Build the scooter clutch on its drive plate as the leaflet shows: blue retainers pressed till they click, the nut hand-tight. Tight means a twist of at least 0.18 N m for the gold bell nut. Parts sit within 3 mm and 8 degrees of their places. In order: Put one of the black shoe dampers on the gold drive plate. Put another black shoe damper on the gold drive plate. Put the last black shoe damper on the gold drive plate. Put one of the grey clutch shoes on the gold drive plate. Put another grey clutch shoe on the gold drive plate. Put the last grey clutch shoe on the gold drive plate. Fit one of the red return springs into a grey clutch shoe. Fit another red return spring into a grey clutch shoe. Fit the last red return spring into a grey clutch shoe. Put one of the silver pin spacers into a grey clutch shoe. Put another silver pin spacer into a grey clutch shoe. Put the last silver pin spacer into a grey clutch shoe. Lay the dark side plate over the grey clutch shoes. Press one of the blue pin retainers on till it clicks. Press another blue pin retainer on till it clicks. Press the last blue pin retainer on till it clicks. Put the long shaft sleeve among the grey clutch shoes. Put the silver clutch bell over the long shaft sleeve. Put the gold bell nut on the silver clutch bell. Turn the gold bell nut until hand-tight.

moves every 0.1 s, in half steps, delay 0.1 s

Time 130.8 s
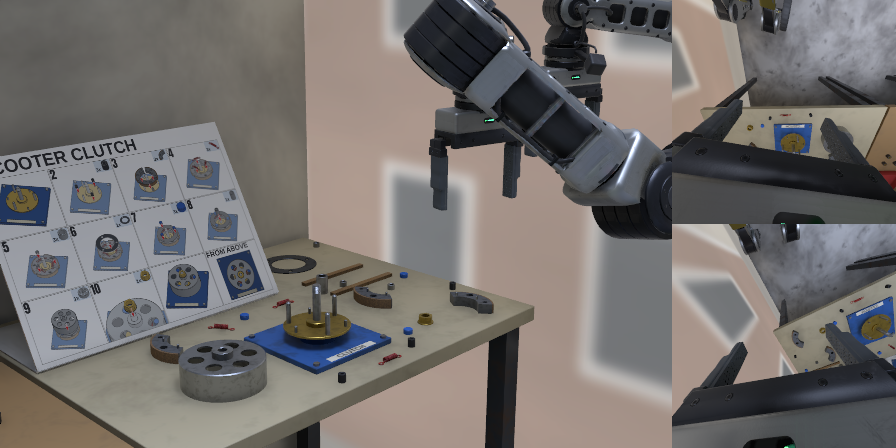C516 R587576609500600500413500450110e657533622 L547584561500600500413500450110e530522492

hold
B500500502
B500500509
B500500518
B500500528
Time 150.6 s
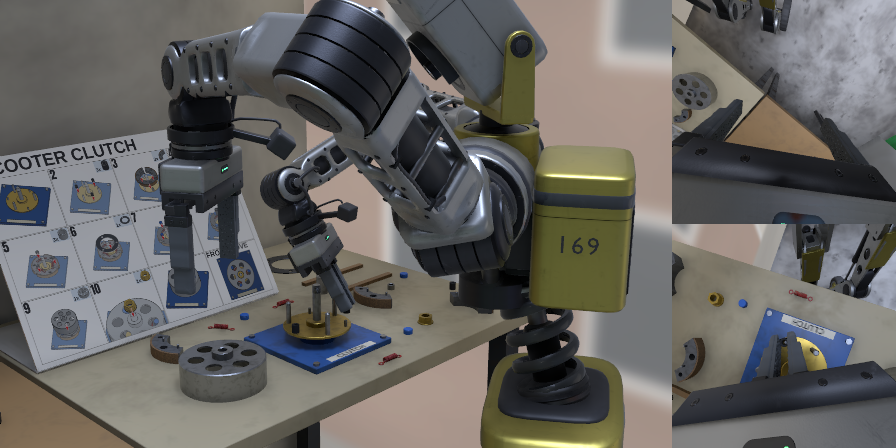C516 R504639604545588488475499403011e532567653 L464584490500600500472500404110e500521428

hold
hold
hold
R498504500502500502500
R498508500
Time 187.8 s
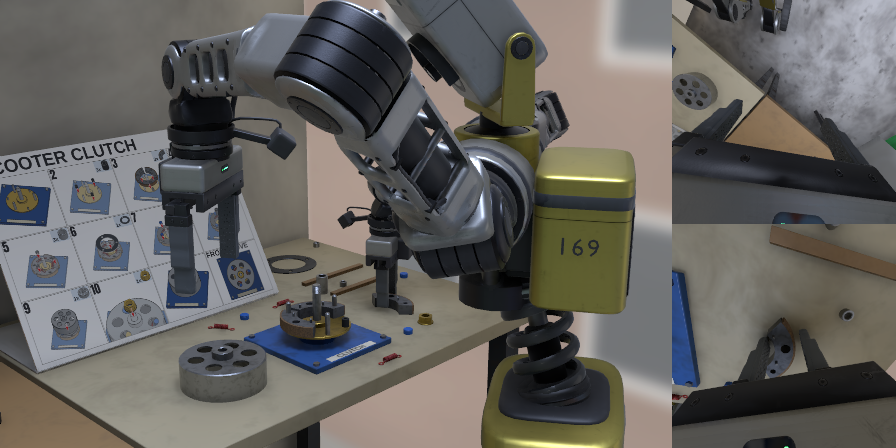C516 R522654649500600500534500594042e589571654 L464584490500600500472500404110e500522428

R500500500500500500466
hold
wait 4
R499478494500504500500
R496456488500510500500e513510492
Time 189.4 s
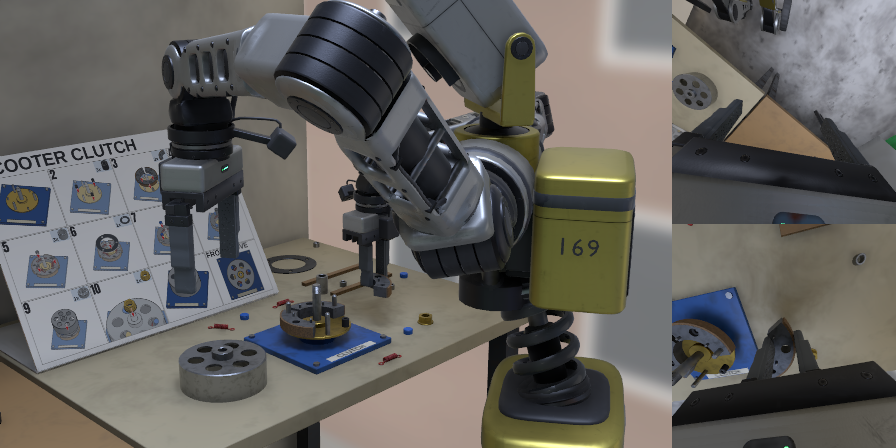C516 R515638632500600500575500566028e582571656 L464584490500600500472500404110e500522428

R481480458500538500500
R481480458498538500500
R481480456498536500500
R481480456500536500500
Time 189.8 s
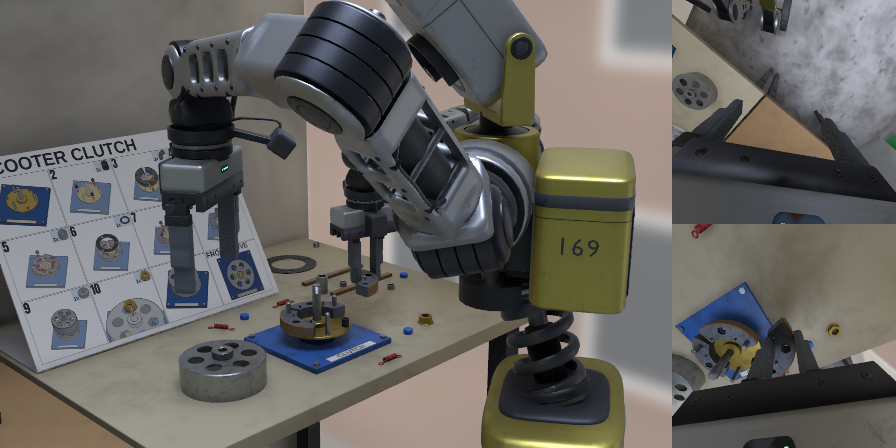C516 R511634623500600500590500543028e573569658 L464584490500600500472500404110e500522428

R481480458500538500500
R479480459500538500500
R481484456500536500500
R481488456500536500500e450482502
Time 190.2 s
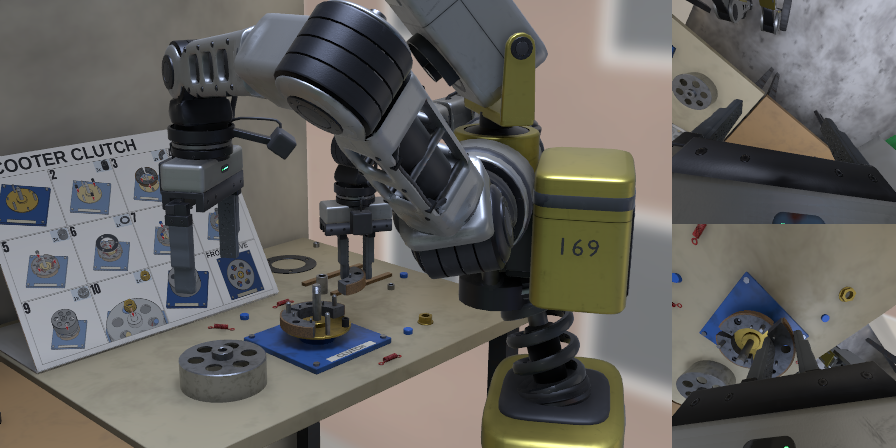C516 R507630615500600500598500519028e564567659 L464584490500600500472500404110e500522428

R481496458498536500500e449484498
R484506464498532500500e450490493
R490522477500520500500
R495530491500510500500
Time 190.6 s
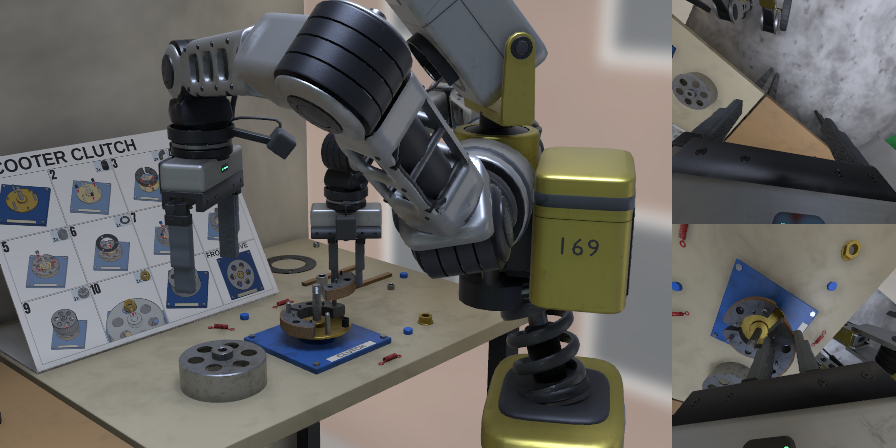C516 R503630606500600500600500495028e553564659 L464584490500600500472500404110e500522428

R499520496
hold
hold
hold
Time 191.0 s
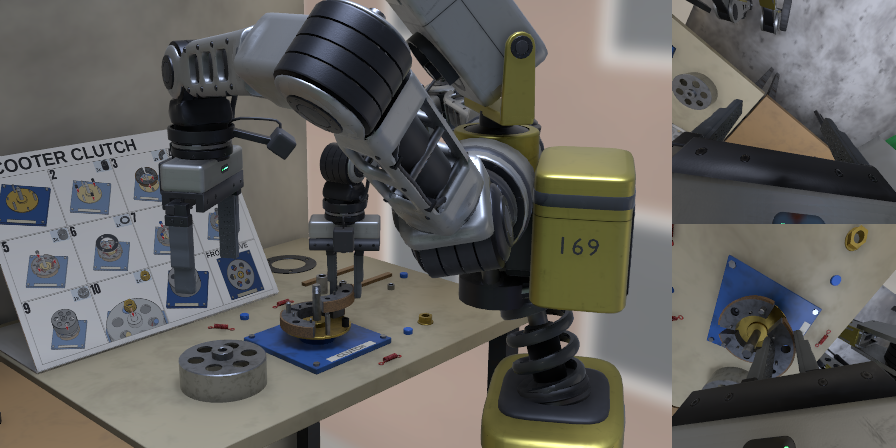C516 R503634606500600500600500492028e550565658 L464584490500600500472500404110e500522428

hold
R498502500
R498506500498498500500
R500508500
R500508502
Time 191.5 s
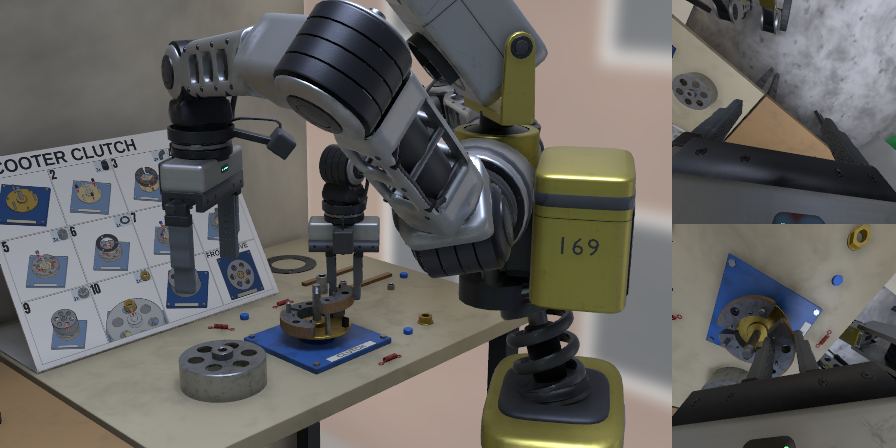C516 R503635606500600499600500493028e550565658 L464584490500600500472500404110e500522428

R500510500
R500514500
R500520500
R500524500
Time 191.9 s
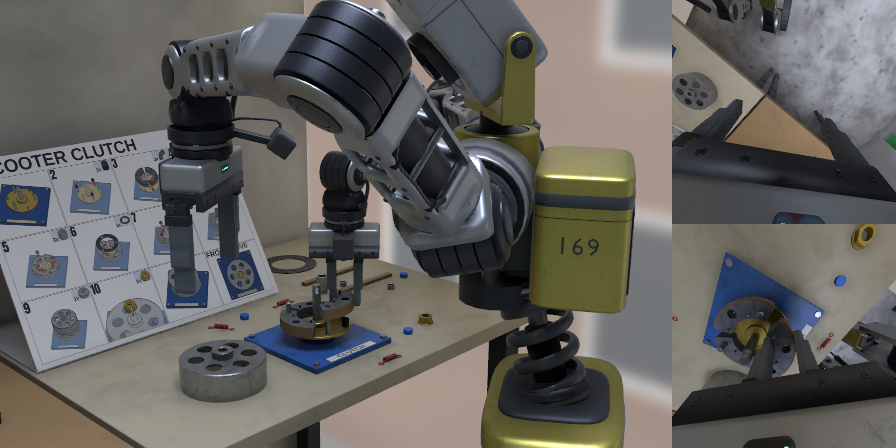C516 R503638606500600499600500493028e550566658 L464584490500600500472500404110e500522428

R500524500
R500524500
R500518500
R500512500
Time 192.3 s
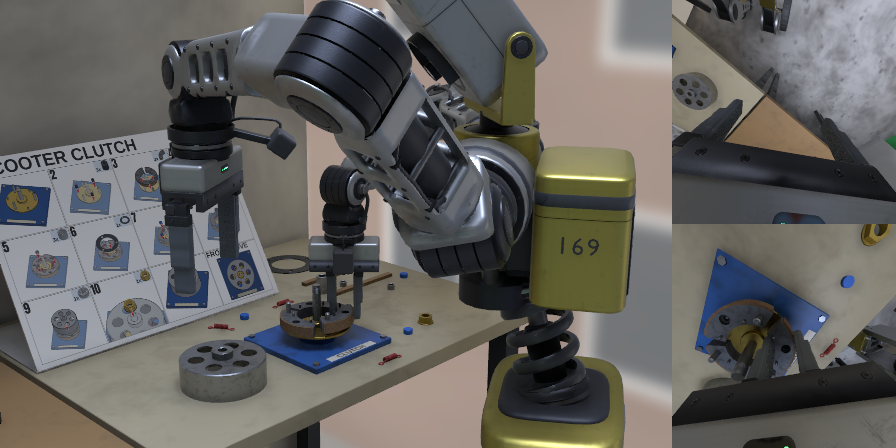C516 R503644606500600499600500493028e548569658 L464584490500600500472500404110e500522428

hold
hold
hold
R500500500500500500510
R500500500500500500505
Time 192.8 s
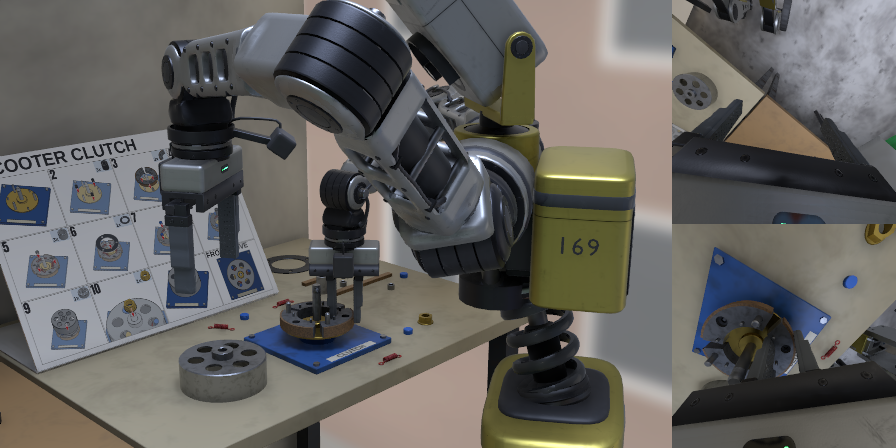C516 R503645606500600499600500493032e548569658 L464584490500600500472500404110e500522428

hold
hold
hold
hold
R502482500
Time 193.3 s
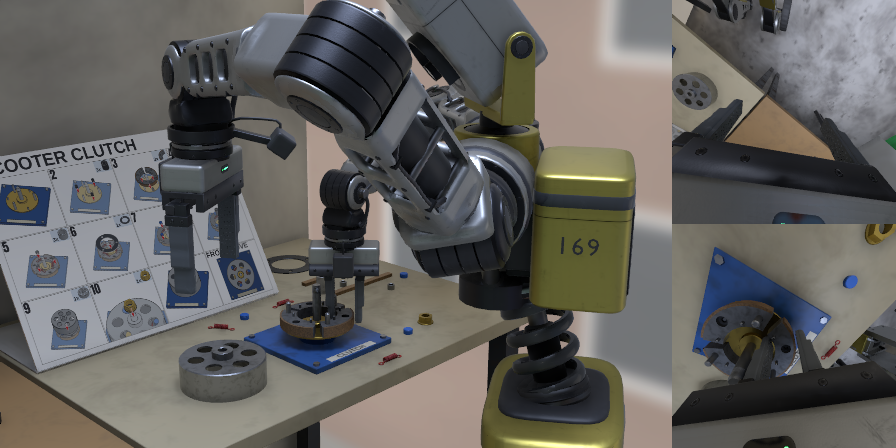C516 R503645606500600499600500493033e548569658 L464584490500600500472500404110e500522428

R500458500
R497438505500502500500
R494428511500506500500
R483426533500516500500
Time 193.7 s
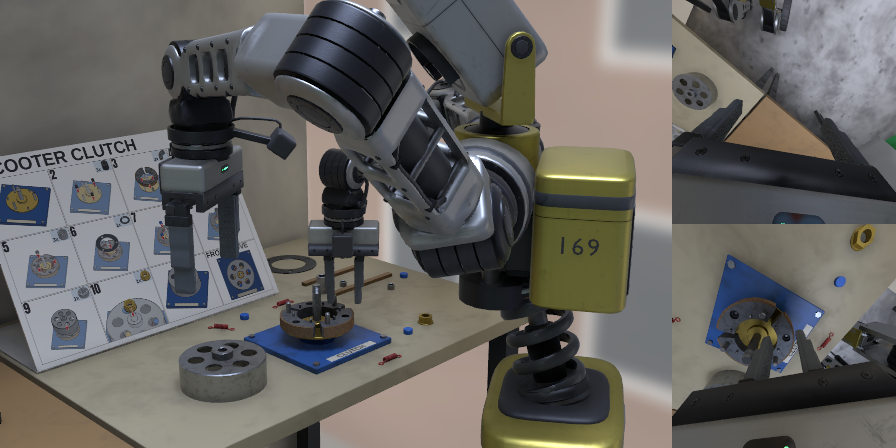C516 R502633607500600499600500491033e551565659 L464584490500600500472500404110e500522428

R470436555500526500497e524480500
R462460569500532500500e520486501
R459486575502536500496
R457504577502538500500
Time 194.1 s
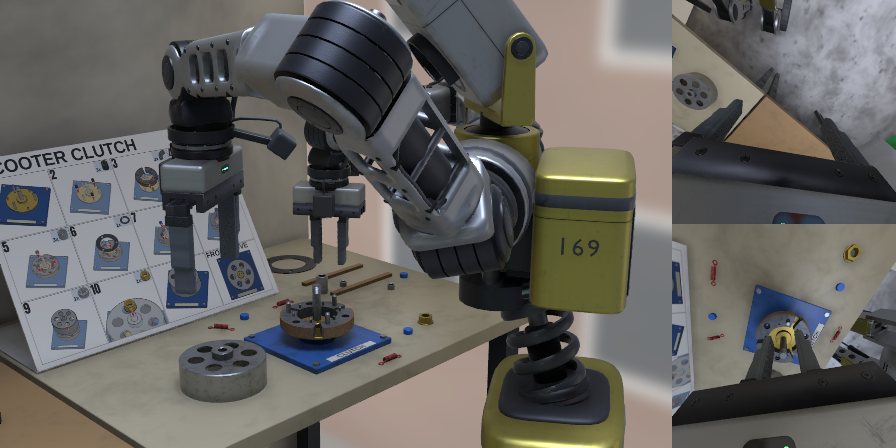C516 R494623621500600499595500468027e556563659 L464584490500600500472500404110e500522428

R458514579500536500500
R457522577500536500500
R457528577502536500496
R457540577502536500500
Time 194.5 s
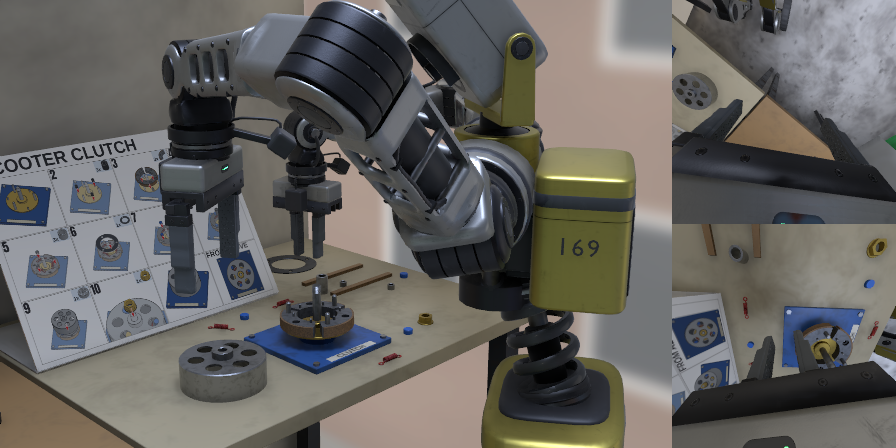C516 R485628639501600499582499443023e554564659 L464584490500600500472500404110e500522428

R461552573500534502500
R469568559500528502500
R476576542502520500500
R487564520502510500500e475512494
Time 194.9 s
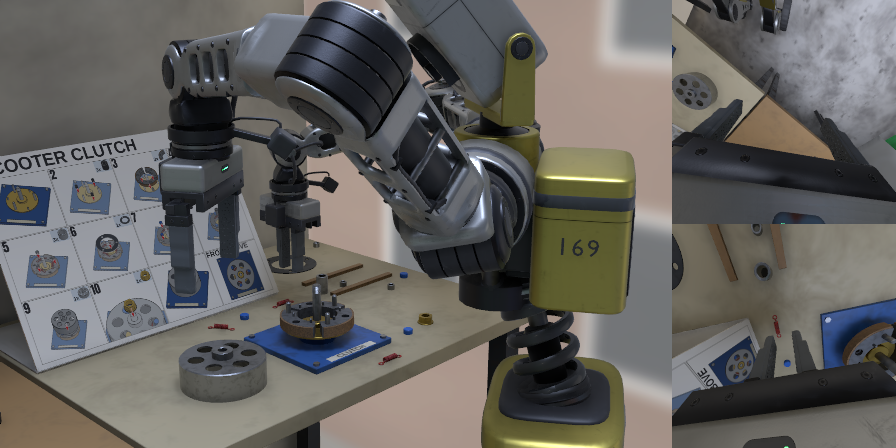C516 R478642652501600499568499427023e547568658 L464584490500600500472500404110e500522428

R497544505e488506498
R500522500e496504501
R500508500e500502500
hold
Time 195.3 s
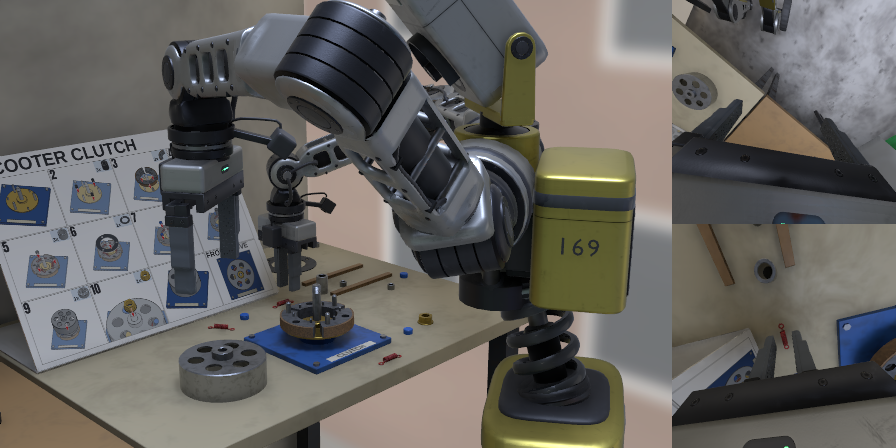C516 R477648653500600500567500426023e545569658 L464584490500600500472500404110e500522428

hold
hold
R498516500
R496532503
R498534502
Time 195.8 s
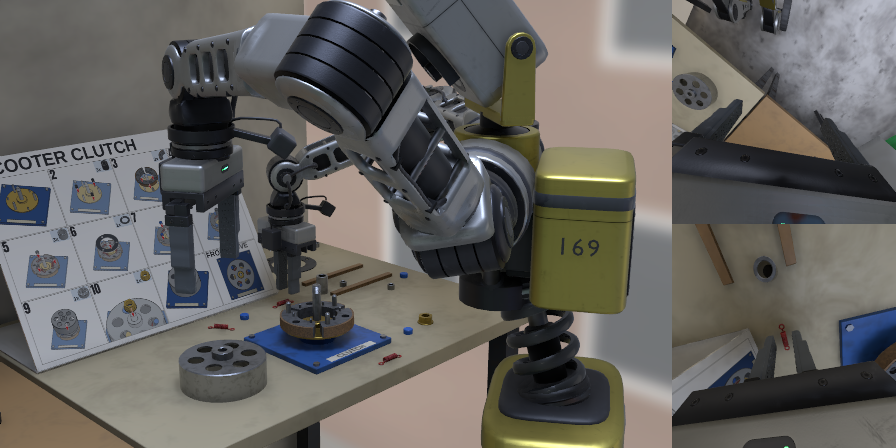C516 R477650653500600500567500426023e545569657 L464584490500600500472500404110e500522428

R498526500500502502500
R500514500
R500504500500500500500
hold
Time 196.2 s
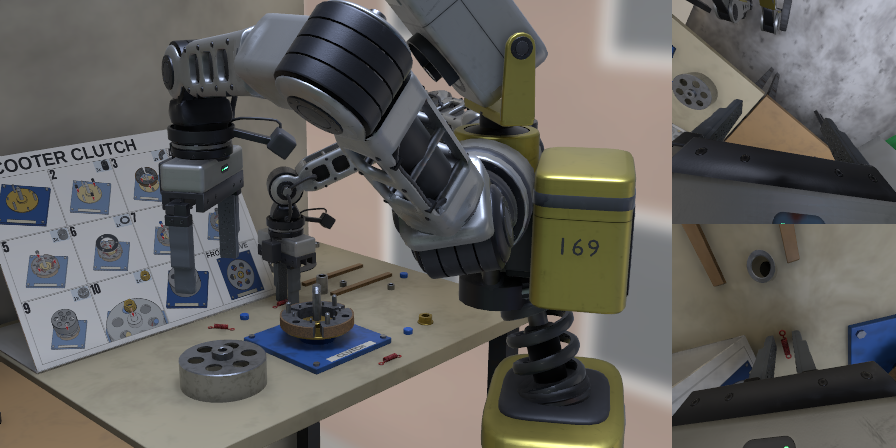C516 R477655653500600500567500425023e543571657 L464584490500600500472500404110e500522428

R500500500500500500476
hold
hold
hold
hold
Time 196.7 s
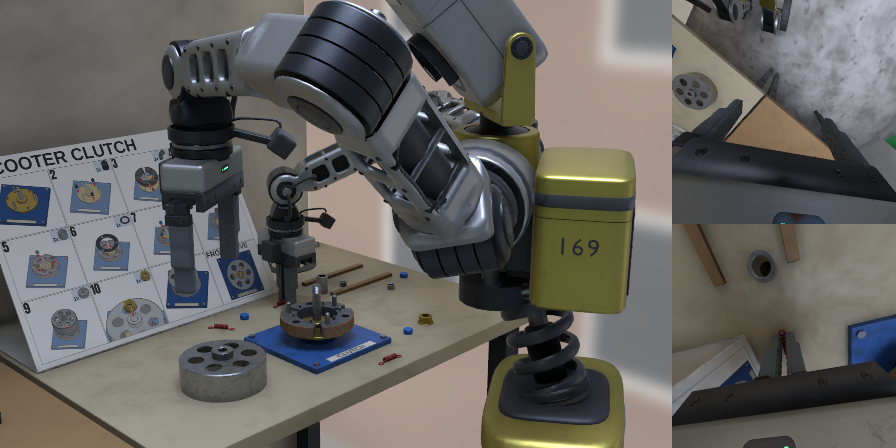C516 R477655653500600500567500425008e543571657 L464584490500600500472500404110e500522428

hold
R501478494500496500500
R503454481500492500500
R507442452500482500500
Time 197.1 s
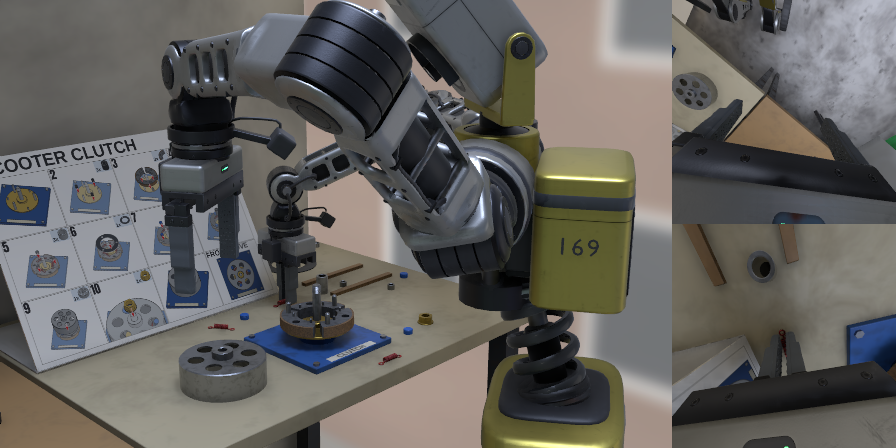C516 R477651652500600500568500427008e545569657 L464584490500600500472500404110e500522428

R511444425500470500500
R513450415500464500500
R515458411498464498500e496482499
R514464409498464498500e485480496
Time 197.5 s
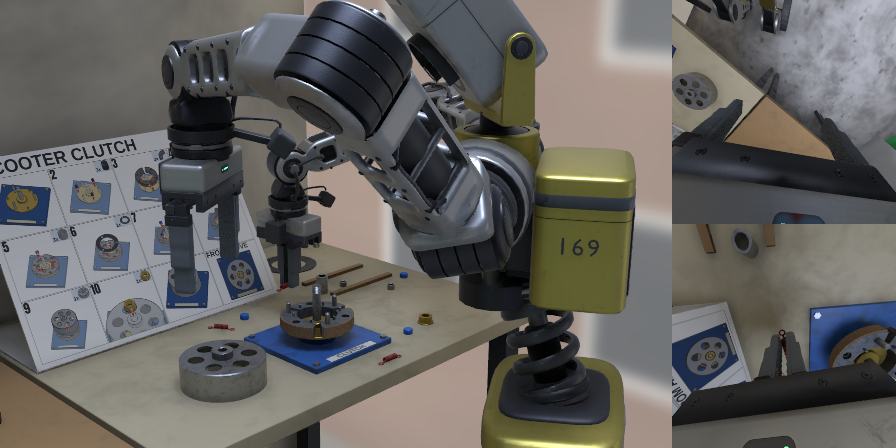C516 R480640636499600500583501444008e546566658 L464584490500600500472500404110e500522428

R514470409500462498500
R513480413500464500500
R512494421500468500500
R508514448498480500500
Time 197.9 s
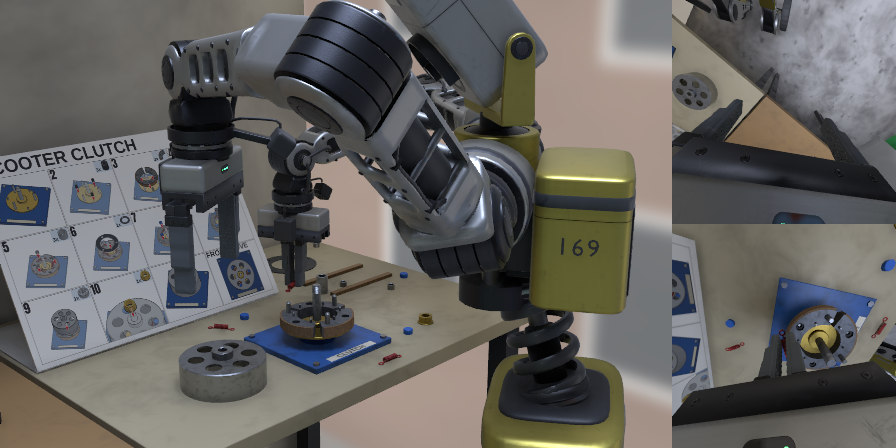C516 R482634616500600500595500469008e540564656 L464584490500600500472500404110e500522428

R505526477498492500500
R501520496
R500508500500498500500
hold
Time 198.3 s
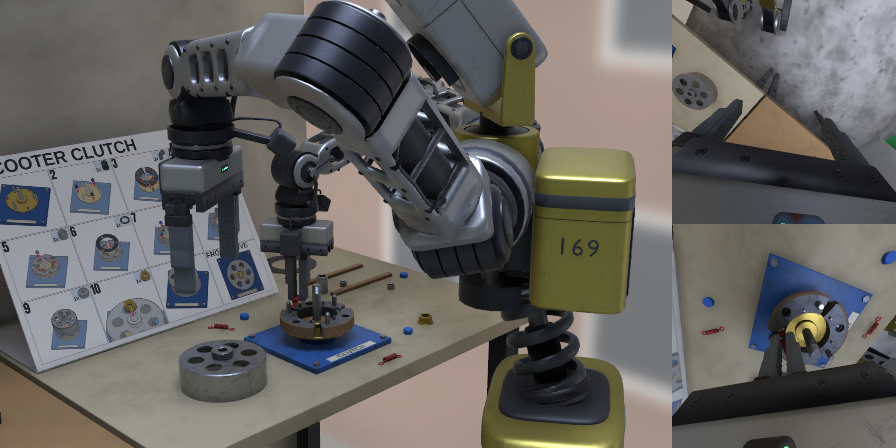C516 R483638612500600500597500475008e538565656 L464584490500600500472500404110e500522428

hold
R500500500
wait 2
R500504500502502498500
R500508498504504497500
R500508498
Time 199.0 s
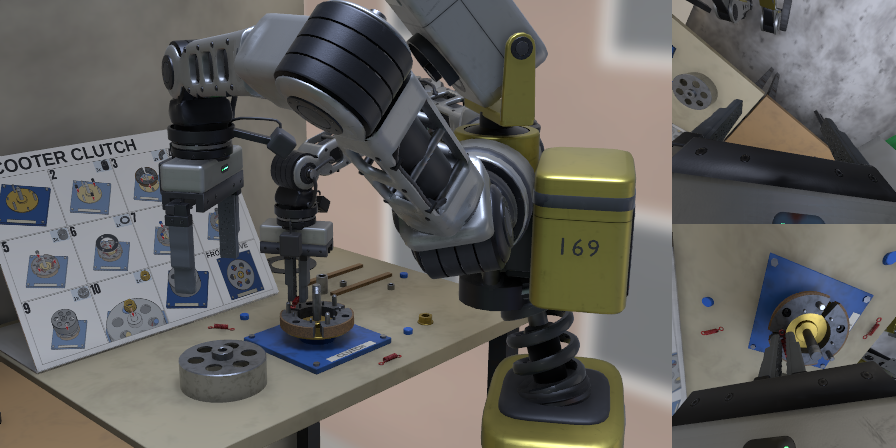C516 R483638611501600501597499475008e537565655 L464584490500600500472500404110e500522428

R500508500
R500508502
R500508500
R500508500
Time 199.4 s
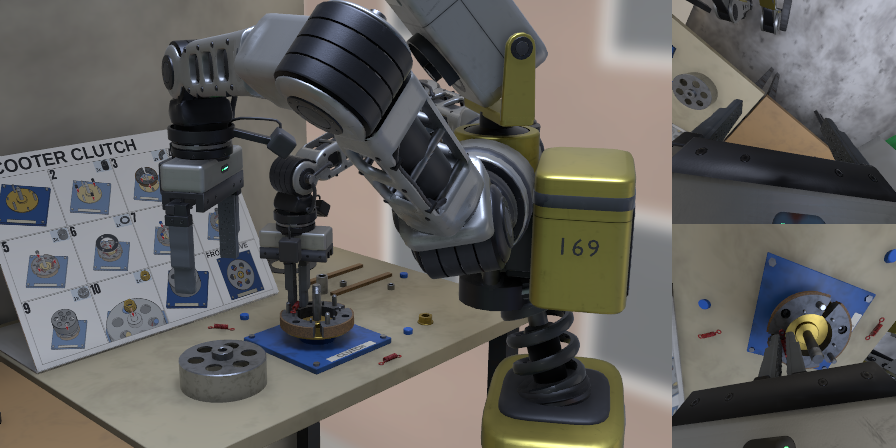C516 R483640611501600501597499474008e536566655 L464584490500600500472500404110e500522428

R500508500
hold
hold
hold
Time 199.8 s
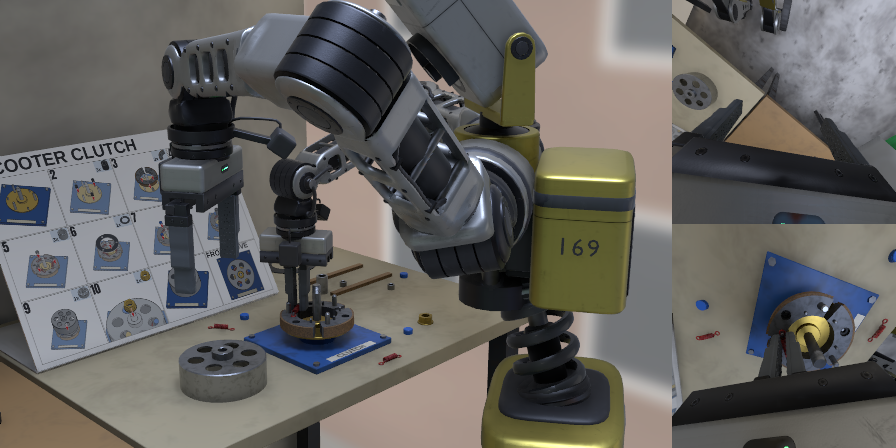C516 R483642611501600501597499474008e536566655 L464584490500600500472500404110e500522428

R500500500500500500510
R500500500500500500505
hold
hold
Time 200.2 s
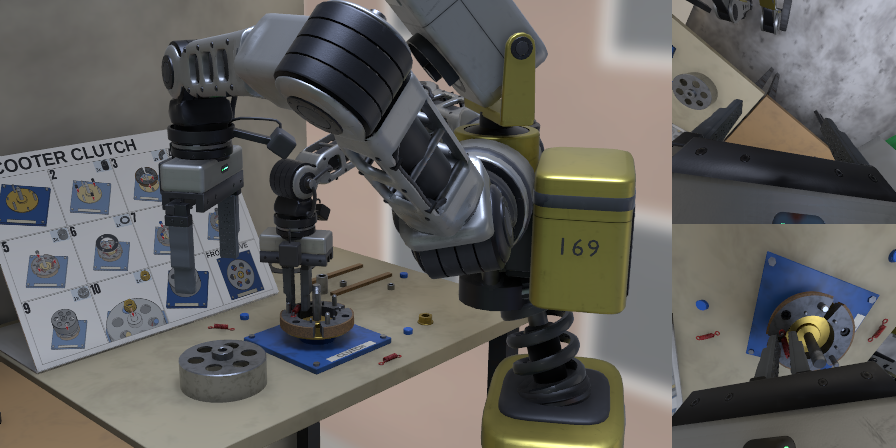C516 R483642611501600501597499474013e536566655 L464584490500600500472500404110e500522428

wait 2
R500476500500498500500
R496454501500494500500
R486454504500482500500
R479466509500470500503e495478497
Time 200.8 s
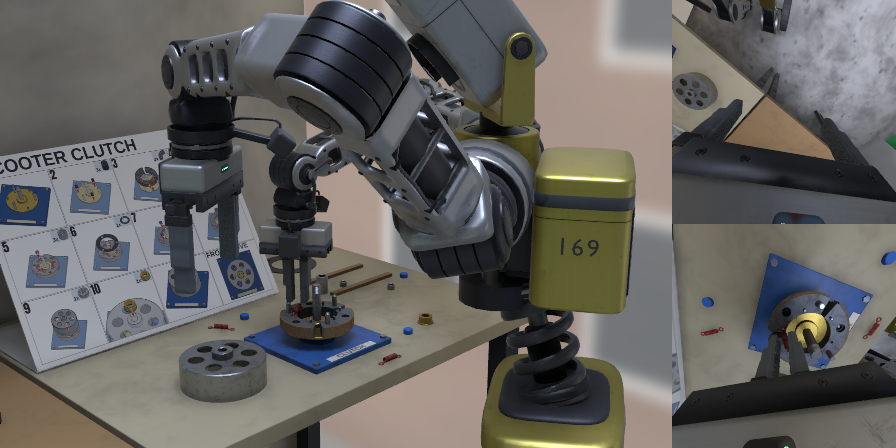C516 R483635611501600501597500478013e537564655 L464584490500600500472500404110e500522428

R475480510500464500500e489486496
R475494508500462500500e485496494
R475506510500462500500
R475510510500464500500
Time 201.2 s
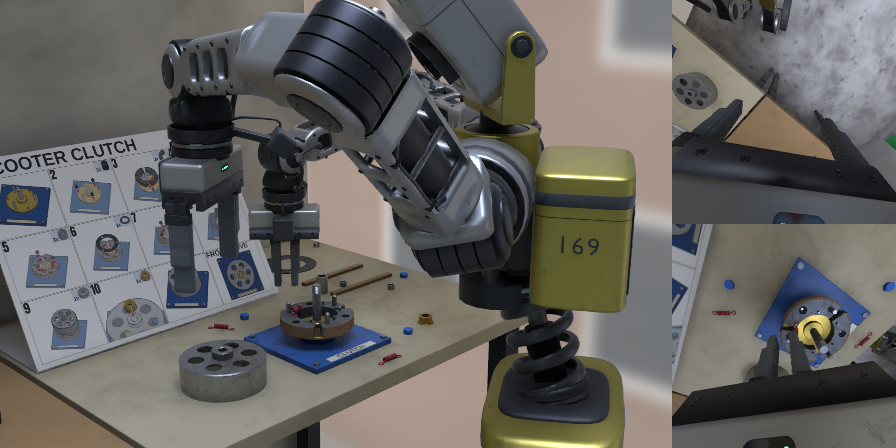C516 R477632613500600501600500505016e534562654 L464584490500600500472500404110e500521428

R475510508500464500500
R475512508500464500503
R475512510500464500500
R475510510500462500500
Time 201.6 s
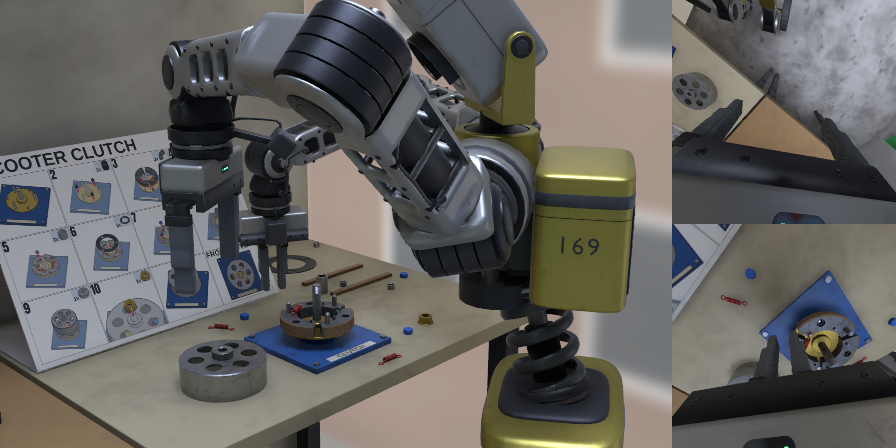C516 R473634615500600501596499529019e531563653 L464584490500600500472500404110e500522428

R475510510500462500500
R475510508498464500500
R475510508498464500500
R475510510500462502500
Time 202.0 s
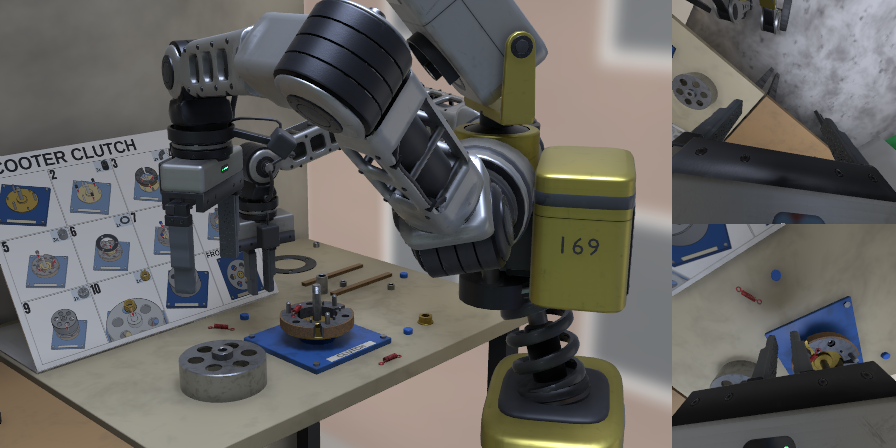C516 R466637618500600500582499558019e527565651 L464584490500600500472500404110e500522428

R475512510500462502500
R475512510500464500503
R475510510500464500500
R475510508500462500500
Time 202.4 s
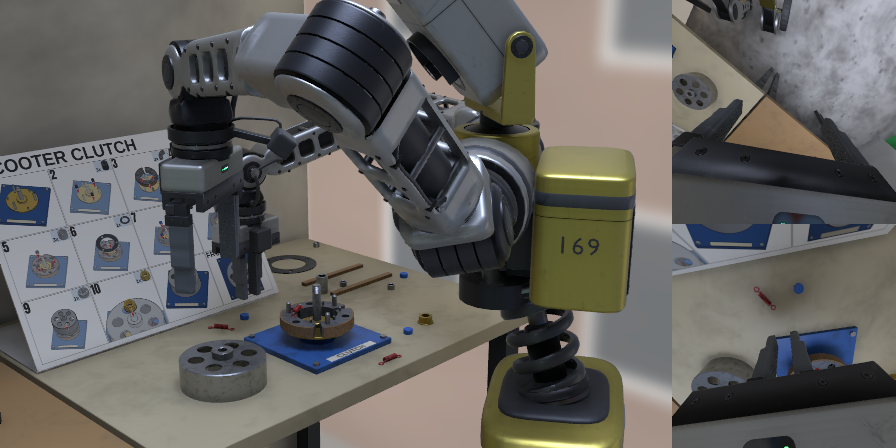C516 R462639620500600500565500576022e524566650 L464584490500600500472500404110e500522428

R475512508500464500500
R475514508500464500500e480502487
R477518510500464500500
R477520510500468500500
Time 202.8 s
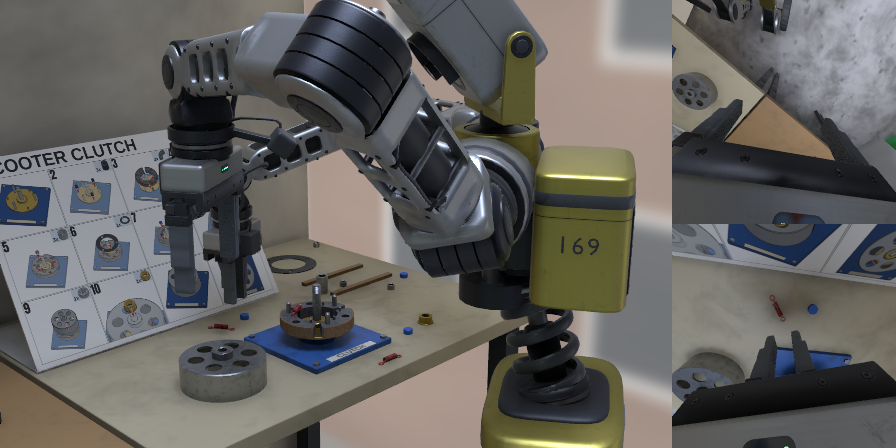C516 R455642622500600500537500593022e519568646 L464584490500600500472500404110e500521428

R485526506500478500500
R492526501500488502500
R498518500
hold
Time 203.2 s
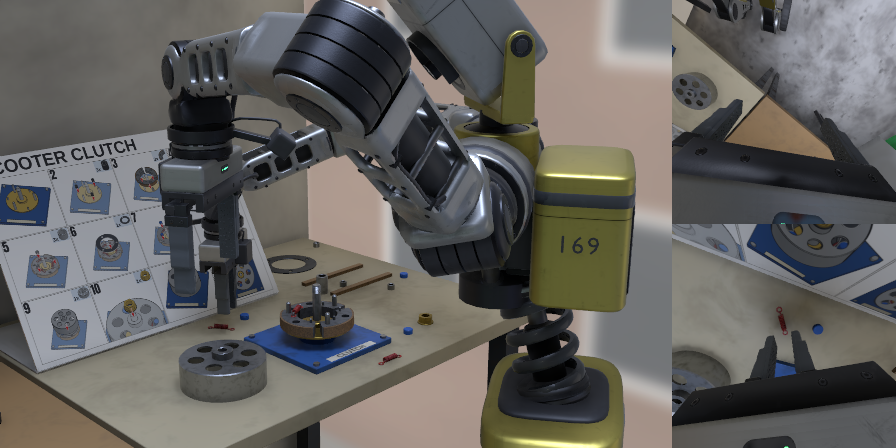C516 R453647623500600500524500597022e517570645 L464584490500600500472500404110e500521428

R500500500
hold
hold
R498516502
R498532502
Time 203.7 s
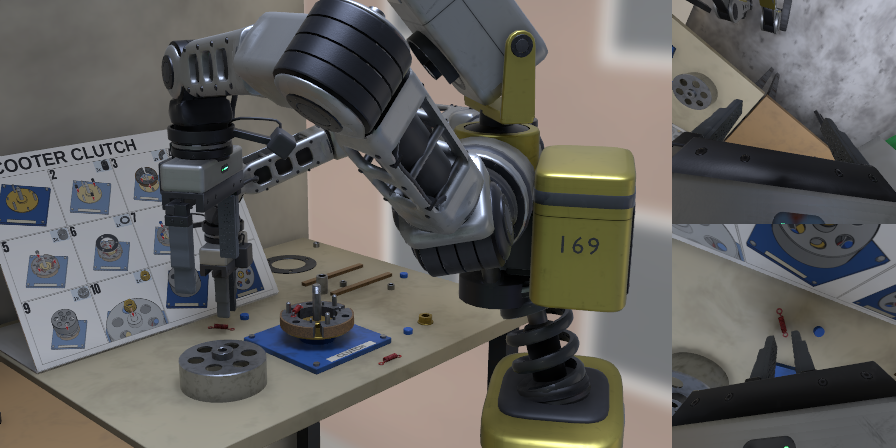C516 R452649623500600500524500597022e517571645 L464584490500600500472500404110e500521428

R498534500500500498500
R498524500
R500512500
hold
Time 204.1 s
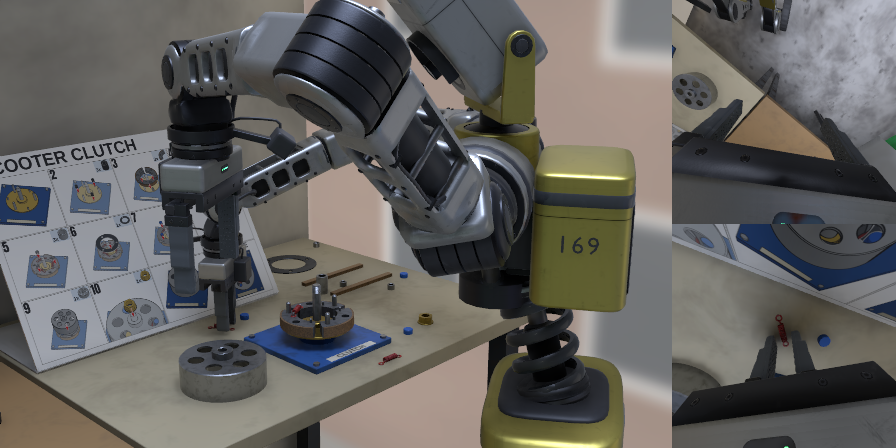C516 R452654623501600500524500597022e516574644 L464584490500600500472500404110e500521428

R500500500
R500500500500500500478
hold
hold
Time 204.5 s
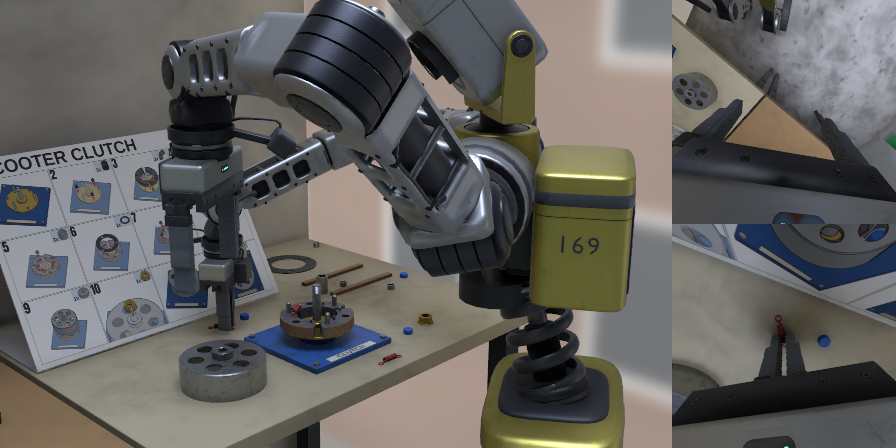C516 R452654623501600500524500597008e516574644 L464584490500600500472500404110e500521428

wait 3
R504480499500502500500
R514458496500504500500
R533442491500510500500
R554436486500518500500
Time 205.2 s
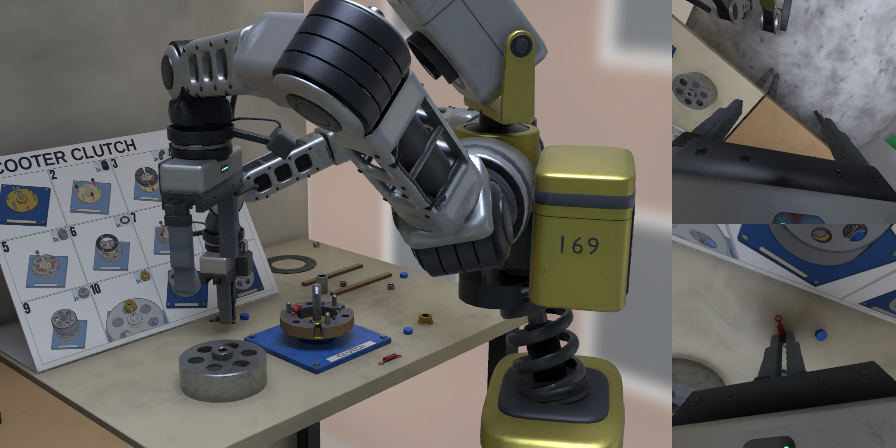C516 R454648622500600500526500597008e520570647 L464584490500600500472500404110e500521428

R568438483500522500500
R574442483498524498500
R576444482498526498500e559472525
R578446480500526498500
